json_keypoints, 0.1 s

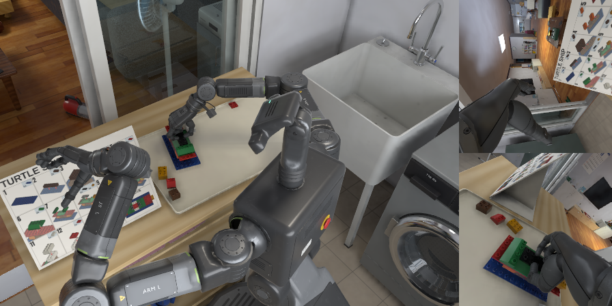R 542 -177 75, 0 1 -100, 50 87 1, 8, tips 18 31 105, 18 63 107, 7 45 63, -10 42 56, -22 41 51. L 423 371 412, 37 69 -62, -92 36 -15, 96, tips 15 12 123, 21 -106 124, 4 -106 125, -13 -107 122, -28 -104 102. Base. Camera -268 670 1201, 40 -57 -72, -80 -60 4
{"right": {"points": [541.9, -177.2, 195.3, 535.4, -188.7, 75.2, 549.5, -164.4, 75.4], "thumb": [17.7, 30.8, 105.4], "index": [18.3, 62.8, 106.6], "middle": [6.6, 45.0, 63.0], "ring": [-10.4, 41.8, 56.2], "little": [-21.9, 41.3, 51.5]}, "left": {"points": [378.4, 288.7, 487.2, 369.1, 392.0, 403.5, 476.1, 350.7, 421.0], "thumb": [15.1, 12.0, 123.1], "index": [21.1, -105.7, 124.2], "middle": [4.0, -106.2, 125.3], "ring": [-12.5, -106.9, 121.5], "little": [-28.1, -104.4, 102.2]}, "base": [0.0, 0.0, 0.000]}

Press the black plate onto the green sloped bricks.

{"right": {"points": [540.4, -177.1, 181.1, 534.4, -186.4, 61.1, 544.4, -169.0, 61.0], "thumb": [18.3, 39.0, 102.9], "index": [19.9, 52.2, 103.2], "middle": [6.6, 45.1, 62.9], "ring": [-10.6, 42.0, 55.8], "little": [-21.2, 40.5, 52.3]}, "left": {"points": [378.8, 288.5, 487.3, 369.6, 391.8, 403.6, 476.5, 350.5, 421.2]}}
